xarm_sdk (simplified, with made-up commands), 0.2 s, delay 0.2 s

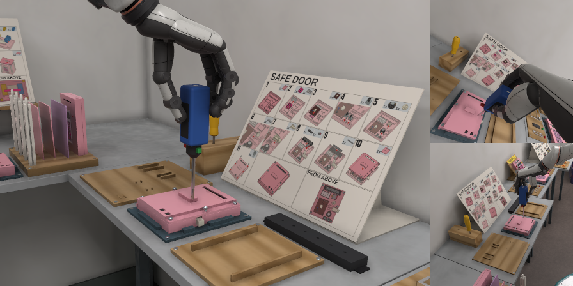R 206 -535 219, 9 -11 -99, 46 -88 14, 37, tips 21 38 177, 30 95 177, 5 97 178, -18 91 173, -39 94 155. Base. Camera -609 -557 362, 97 -2 -25, -2 -100 1
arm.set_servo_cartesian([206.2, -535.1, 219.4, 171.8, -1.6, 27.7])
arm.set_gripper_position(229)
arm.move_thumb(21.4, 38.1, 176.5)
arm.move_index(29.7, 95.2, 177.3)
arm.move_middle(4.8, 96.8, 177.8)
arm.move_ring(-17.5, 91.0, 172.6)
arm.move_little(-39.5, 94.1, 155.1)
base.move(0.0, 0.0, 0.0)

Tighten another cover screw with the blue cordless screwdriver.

arm.set_servo_cartesian([195.1, -558.2, 218.6, 171.2, -0.8, 21.3])
arm.set_gripper_position(132)
arm.move_thumb(22.9, 66.8, 167.7)
arm.move_index(28.7, 80.0, 173.3)
arm.move_middle(5.5, 84.6, 173.6)
arm.move_little(-39.4, 94.0, 155.0)
